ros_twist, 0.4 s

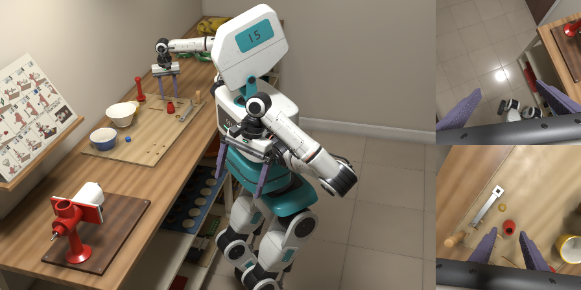R 141 -674 100, 1 1 -100, 95 -31 0, 52. L 297 344 323, 30 0 -96, 48 -86 15, 128. Base. Camera 809 1389 1264, -33 -76 -56, -89 44 -7

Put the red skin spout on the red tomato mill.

right_twist: {linear: {x: -0.001, y: 0.000, z: -0.028}, angular: {x: 0.00, y: 0.00, z: 0.00}}
right_gripper: {position: 0.052}
left_twist: {linear: {x: 0.000, y: 0.000, z: 0.000}, angular: {x: 0.00, y: 0.00, z: 0.00}}
left_gripper: {position: 0.128}
cmd_vel: {linear: {x: 0.000, y: 0.000}, angular: {z: 0.000}}
